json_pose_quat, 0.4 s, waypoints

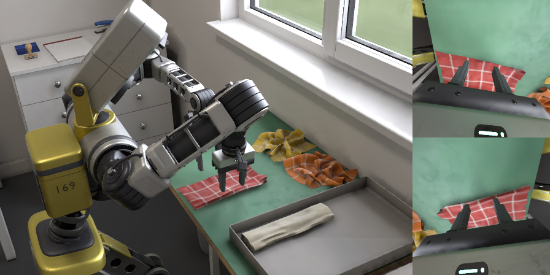R 383 -62 50, 0 12 -99, -100 0 0, 52. L 372 63 51, 0 -12 -99, 100 -1 0, 52. Base. Camera -143 -1078 875, 35 79 -50, 90 -43 -5
{"right": {"position": [0.383, -0.062, 0.050], "rotation": [0.043, -0.705, 0.706, 0.041], "gripper": 0.052}, "left": {"position": [0.372, 0.063, 0.051], "rotation": [0.041, 0.708, 0.704, -0.043], "gripper": 0.052}, "base": [0.000, 0.000, 0.000]}

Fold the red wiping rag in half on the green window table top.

{"right": {"position": [0.379, -0.049, 0.014], "rotation": [0.039, -0.705, 0.707, 0.038]}, "left": {"position": [0.378, 0.041, 0.015], "rotation": [0.036, 0.708, 0.704, -0.036]}}
